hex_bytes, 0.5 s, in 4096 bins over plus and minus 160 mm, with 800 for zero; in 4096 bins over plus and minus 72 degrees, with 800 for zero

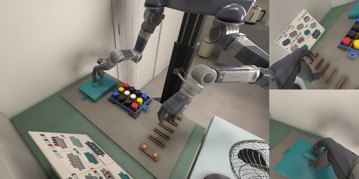R -242 567 667, -25 91 -32, -79 0 62, 29, tips 15 25 125, 23 68 126, 6 70 126, -10 40 66, -21 39 60. L 161 500 342, 0 100 0, 86 0 51, 46, tips 15 -16 124, 24 -76 126, 6 -77 125, -10 -40 66, -22 -39 59. Base. Camera 656, 1 70 72, 100 -2 0

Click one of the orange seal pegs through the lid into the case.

7BD8048A58068037F4E4580384F8018017717F67FF7958018008008008008008004DD3DCAFD7FE802518A418057B87F47FD8307F47FF8287F3800800800800800800800800800
